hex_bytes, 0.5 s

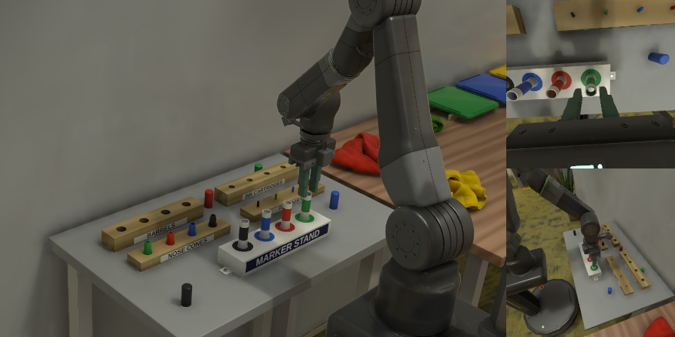R 196 841 1609, 0 100 0, 69 0 72, 28. Base. Camera 960, 4 44 90, 100 -8 0

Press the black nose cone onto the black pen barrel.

9925F173E800800800BE7800800800
